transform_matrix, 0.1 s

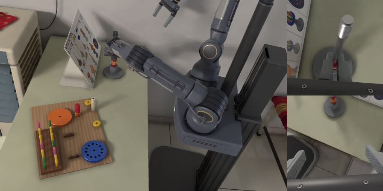R 356 -412 322, 37 30 -88, 62 -78 0, 110. L 561 -248 127, 12 -63 -77, -99 -17 -1, 6. Base. Camera 285 1048 1100, 4 -73 -69, -97 -18 14
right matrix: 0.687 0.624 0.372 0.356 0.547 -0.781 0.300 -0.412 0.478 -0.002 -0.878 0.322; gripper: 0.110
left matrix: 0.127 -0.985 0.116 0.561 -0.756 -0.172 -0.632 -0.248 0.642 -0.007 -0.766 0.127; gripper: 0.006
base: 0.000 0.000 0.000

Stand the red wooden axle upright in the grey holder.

right matrix: 0.687 0.624 0.372 0.356 0.548 -0.781 0.300 -0.412 0.478 -0.002 -0.878 0.322
left matrix: 0.129 -0.985 0.116 0.560 -0.756 -0.173 -0.631 -0.247 0.642 -0.006 -0.767 0.120; gripper: 0.000
